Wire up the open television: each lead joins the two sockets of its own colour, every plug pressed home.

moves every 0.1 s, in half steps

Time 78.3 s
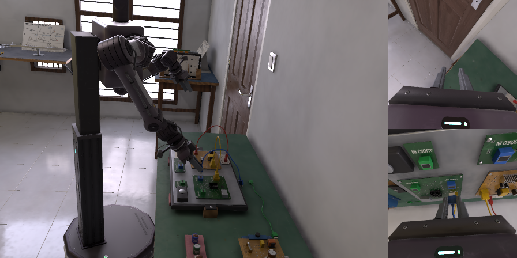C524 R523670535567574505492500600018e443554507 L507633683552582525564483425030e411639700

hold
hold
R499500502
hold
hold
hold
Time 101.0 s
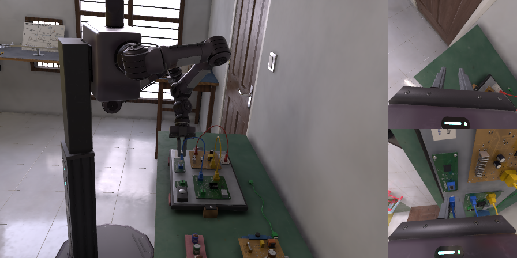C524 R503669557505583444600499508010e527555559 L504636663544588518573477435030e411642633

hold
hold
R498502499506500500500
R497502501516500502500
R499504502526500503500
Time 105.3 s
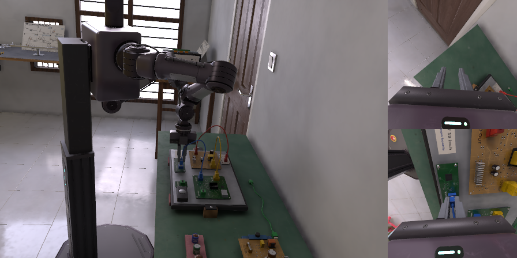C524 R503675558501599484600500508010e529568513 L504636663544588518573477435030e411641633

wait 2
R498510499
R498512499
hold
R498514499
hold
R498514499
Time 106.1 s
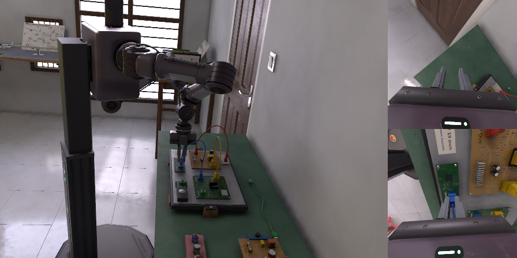C524 R503676558501599484600500508010e529569513 L504636663544588518573477435030e410641633

R498514499
hold
hold
hold
hold
R498502499
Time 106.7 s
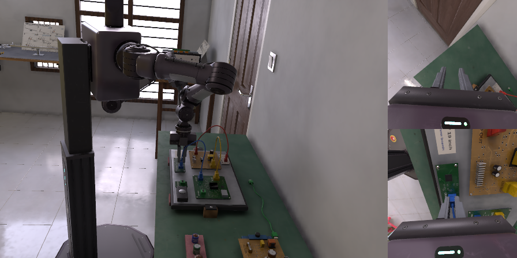C524 R503677558501599484600500508010e529569513 L504636663544588518573477435030e410641633

R498498499500500500500
R498496499
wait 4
R498498499
hold
R498498499500500500500
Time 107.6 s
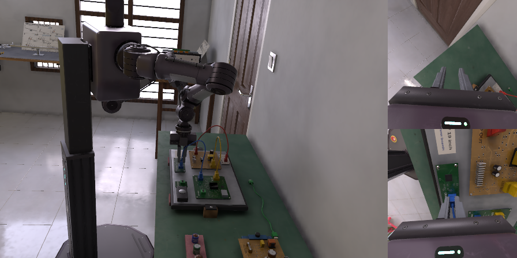C524 R503677558501599485600500508010e529569512 L504636663544588518573477435030e410641633

hold
hold
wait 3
R498498499500500500517
hold
hold
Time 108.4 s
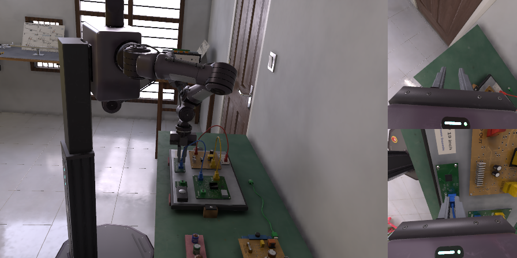C524 R503677558500599485600501508010e529569512 L504636663544588518573477435030e410641633

hold
hold
hold
R497500501
hold
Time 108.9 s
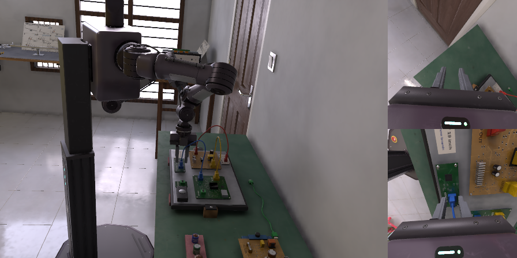C524 R503676558500599485600501508027e529569512 L504636663544588518573477435030e410641633

R497496501498500499500
R497488501497500501500
R497478503495500502500
R498464506493502508500
R500452511492502510500
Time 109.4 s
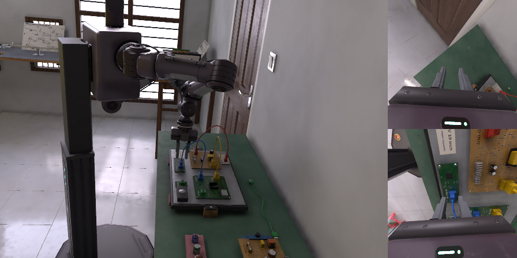C524 R503671559496598481600505507027e529567514 L504636663544588518573477435030e410641633

R507442515493500512500e503458510
R515434523498500512500e499444508
R527430531504500508500e494442498
R538432537511500504500e488440491
R546436542519500501500e484452475
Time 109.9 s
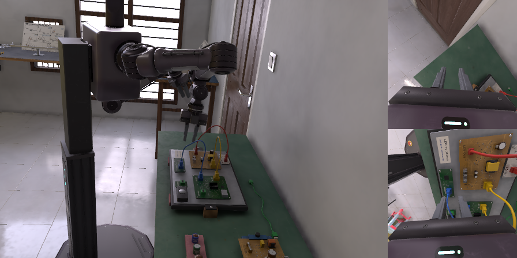C524 R509654566489598483599512507027e528553514 L504636663544588518573477435030e410641633

R551442548525500496500e483470460
R552448551531500492500
R550450555535500491500
R552450557536500494500
R550454556534500495500
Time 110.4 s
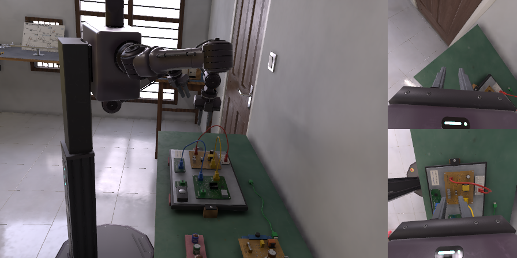C524 R524640580494599512599505510027e522549501 L504636663544588518573477435030e410641633

R542460549529500496500
R534466542524500498500
R523474530517500500500
R515482518509500499500
R505492508504500499500
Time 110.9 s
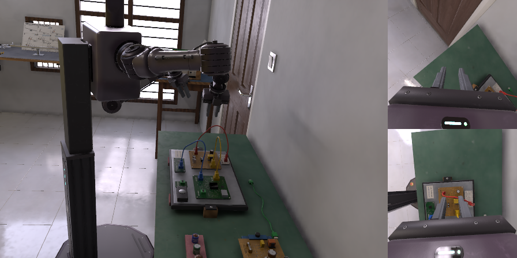C524 R533632590496595531599501511027e520551497 L504636663544588518573477435030e410641633

hold
hold
R496498501
hold
hold
R495498502
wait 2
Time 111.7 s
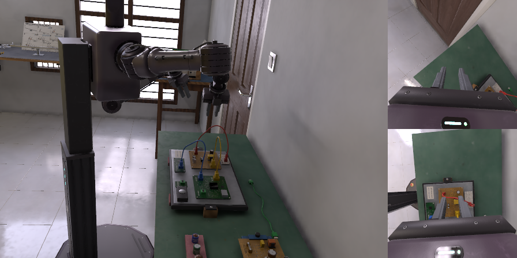C524 R533631590495595532599501511027e520551497 L504636663544588518573477435030e410641633

hold
B499496498
B496487492
B492475484
B488464476
B485455471
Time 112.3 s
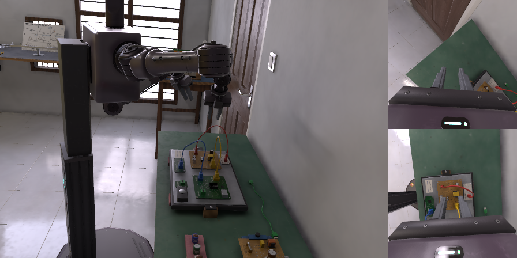C524 R535631577497595531600501506027e518551482 L509637651545588516570477432030e414641623

B483450467
B482449466
B483451468
B486456472
B489465477
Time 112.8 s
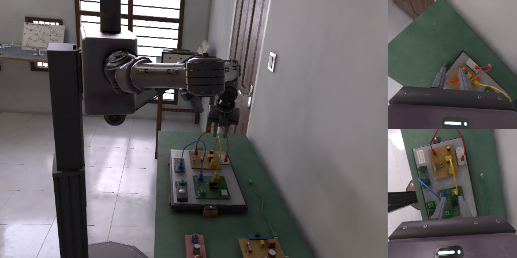C524 R538632535500595532600501495027e510551442 L521636611546588511562478424030e424641595

B492476484
B495488492
R497498509
hold
hold
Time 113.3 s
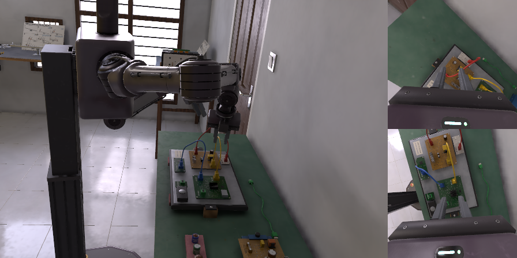C524 R537631523502595532600501491027e507550433 L523636599546588509559477422030e425641587

hold
hold
hold
hold
hold
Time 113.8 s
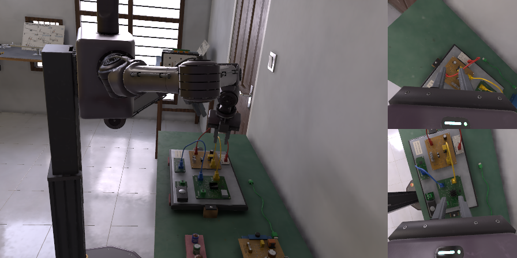C524 R537632521502595532600501491027e507551433 L523636598546588510558478422030e425641588

hold
R499500504500500500511
R505506504503500499500
R512516507505500498500
R526528516508500496500
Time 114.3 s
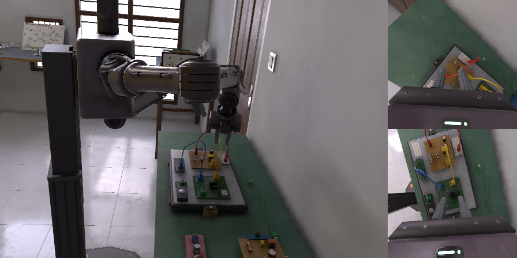C524 R539633523502594534600501491027e507552433 L523636599546588509559477422030e425641588

R538538524510500495500
R552550534515498493500
R562560540520498492500
R566564541522500493500
R568562542524500494500
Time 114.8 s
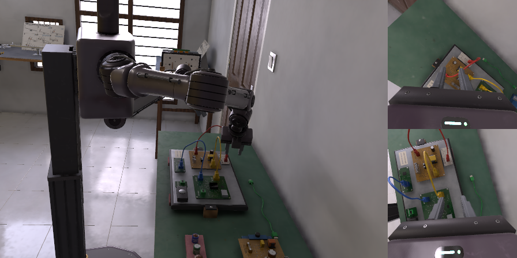C524 R554648532506588548600497492038e513560439 L523636599546588509559477422030e425641588

R570562542525498494500
R570562542527498495500
R566564541529498496500
R561566537529498498500
R552570534529498498500
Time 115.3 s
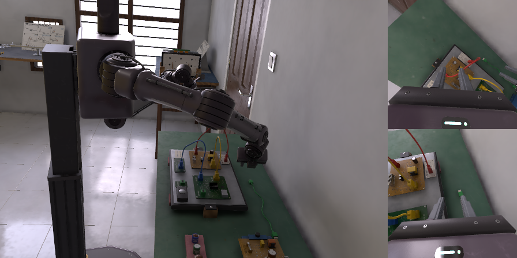C524 R573667543507573568600497493038e519576450 L523636599546588509559477422030e425641588

R540566531527498497500
R527558525520498499500
R517546519515498499500
R508532513511500500500
R502520507
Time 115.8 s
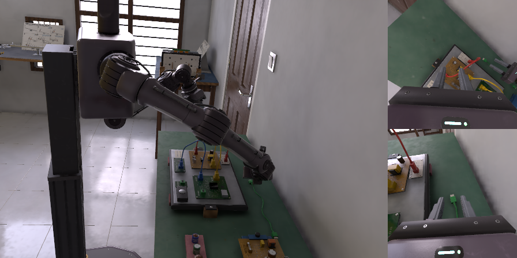C524 R580681548506561579600497495038e520592462 L523636599546588509559477422030e425641588

R499506504
hold
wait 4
R498498499
hold
R498498499
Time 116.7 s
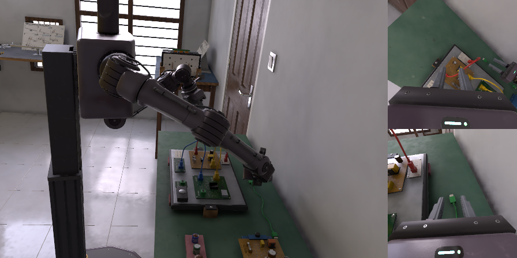C524 R581683549506560580600497494038e519593463 L523636599546588509559477422030e425641588

hold
hold
R498504506
R498512510501498503500
R497522514
R498528516501500503500
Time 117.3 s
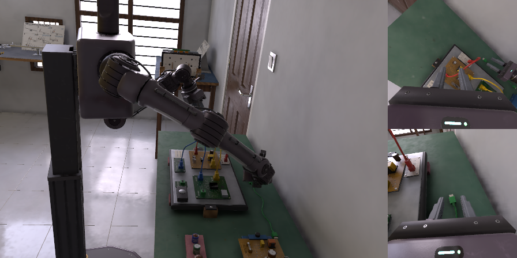C524 R581687551505559580600499495038e519596468 L523636599546588509559477422030e425641588

R498526516501500503500
R497522514
R497514509
R496510505
hold
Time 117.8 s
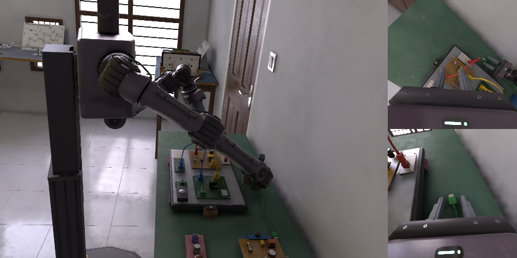C524 R581692554504559581600500495038e518601475 L523636599546588509559477422030e425641588

hold
R498496499500500500461
hold
hold
hold
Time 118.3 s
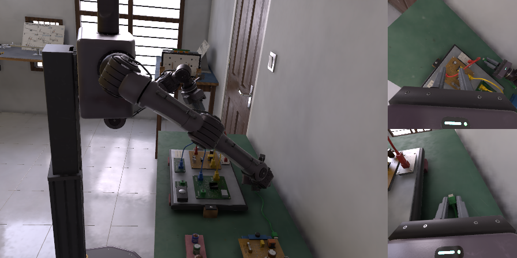C524 R581692554504559581600500495016e518601475 L523636599546588509559477422030e425641588

hold
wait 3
R497494503
R496488505498502499500
R493478508491502495500
R490472509485498488500
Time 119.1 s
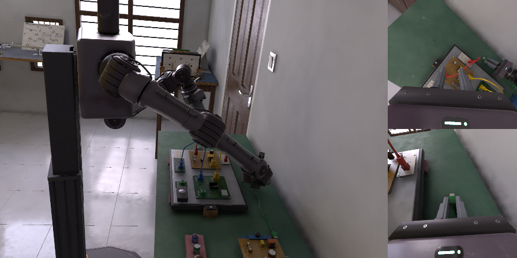C524 R581690555506561579600498494015e519598473 L523636599546588509559477422030e425641588

R485464507479494482500
R482454504472492477500
R476442496466486471500
R472436490464480465500e517410483
R471436487464476464500e512412491
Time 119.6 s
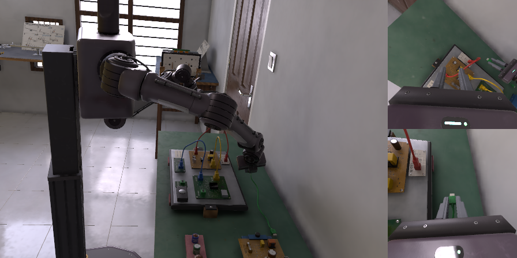C524 R577678555515576564597477505015e524578465 L523636599546588509559477422030e425641588

R469440485465474462500e509420499
R467450479464470464500e501440496
R461460473462468463500e497454490
R452468463462468465500e496458492
R444474454458468468500e496454499
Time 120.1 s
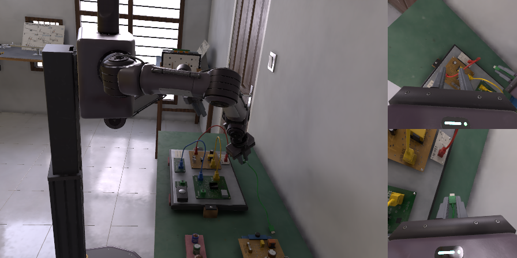C524 R567664548532586540574451547015e524561461 L523636599546588509559477422030e425641588

R441478447457466472500e495448507
R438480443456466474500e496464505
R434482442453464477500e497478503
R431482443453462478500
R431486445456462482500
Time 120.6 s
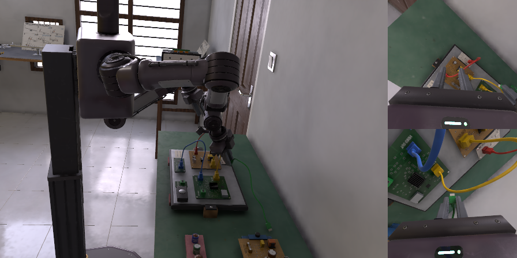C524 R550658532545588516540465585015e522551461 L523636599546588509559477422030e425641588

R428496446457462482500
R429512449464464483500
R432526454470468483500
R437538456478474485500
R447544457484478486500
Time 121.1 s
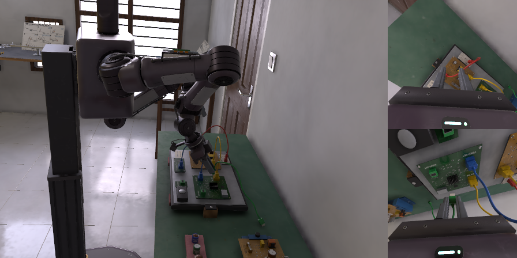C524 R532663518556583505505490599015e524550472 L523636599546588509559477422030e425641588

R459540462487482489500
R469530469488484491500
R480518478491490495500
R490508486495494496500
R496502494
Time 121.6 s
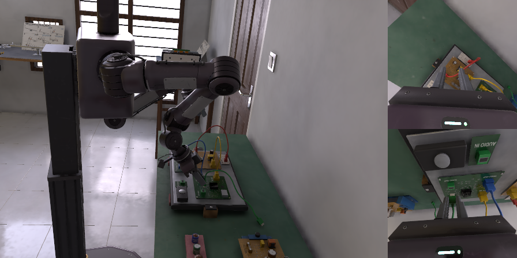C524 R525670510561579505492500600015e526558477 L523636599546588509559477422030e425641588

hold
hold
hold
hold
R497500501
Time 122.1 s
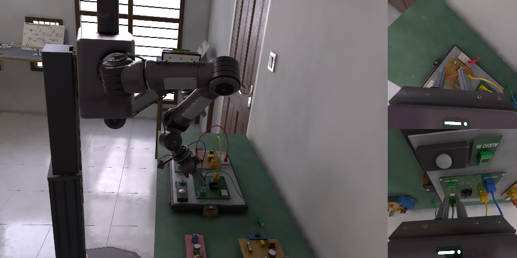C524 R525670510561579505492500600015e526558477 L523636599546588509559477422030e425641588

R497504501
R497508501
R497510501497500501500
R497510501e500508500
R497510501e501512492
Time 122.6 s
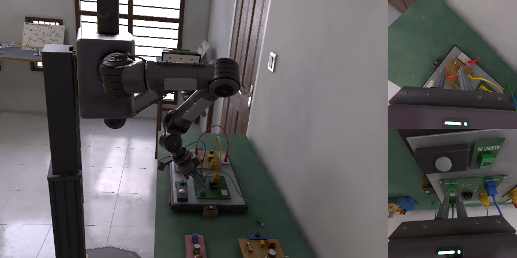C524 R525673510561579504492501600015e526560478 L523636599546588509559477422030e425641588

R497510501e498510493
R496510501e499510496
R496510499e498508495
R496510501e499508497
R496512501e499510497
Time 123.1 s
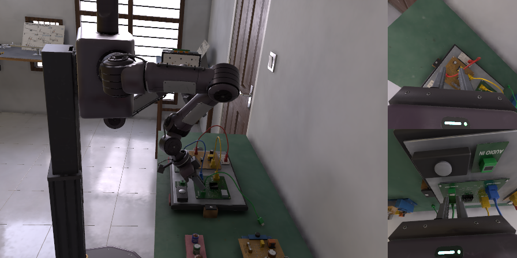C524 R525675510561579505492501600015e526563476 L523636599546588509559477422030e425641588

R496516501e499510497
R496518501e499510497
R496520501e498508499
R496520501e498508499
Re499504504
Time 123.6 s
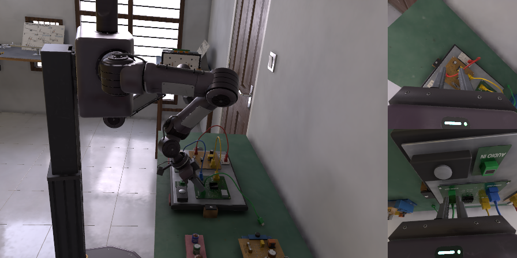C524 R525676510563578505492501600015e526566474 L523636599547588509558477422030e425640588

hold
hold
hold
hold
R498510499499500504500
